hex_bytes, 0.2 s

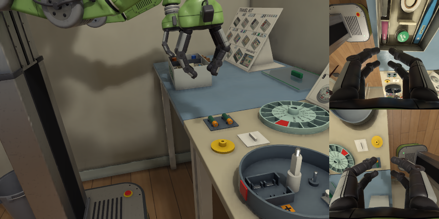R 71 151 539, 0 100 0, -100 0 -8, 30, tips 19 -23 147, 18 23 147, -18 23 146, -18 -23 147. L 27 197 968, 1 97 -24, 100 1 9, 19, tips 19 17 147, 18 -17 147, -18 -17 147, -18 17 147. Base. Camera 1147, -4 41 91, 99 11 0

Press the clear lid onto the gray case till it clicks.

800800800800800800C1B8008008008008008008008008008008008007E28018037F48D37FEDA6800800800800800800800800800800800800800800800
